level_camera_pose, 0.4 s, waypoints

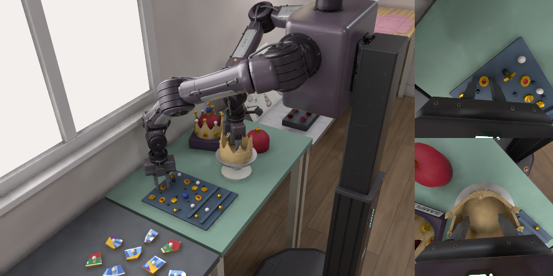R 66 846 1255, 0 100 0, 19 1 -98, 66. L -217 946 1161, 0 100 0, 98 0 20, 30. Base. Camera 966, -3 54 84, 100 5 0
R516711564500600500519501402066 L446736540500600500598500520030 B500500500

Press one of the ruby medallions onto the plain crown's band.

L446736540500600500598500520024
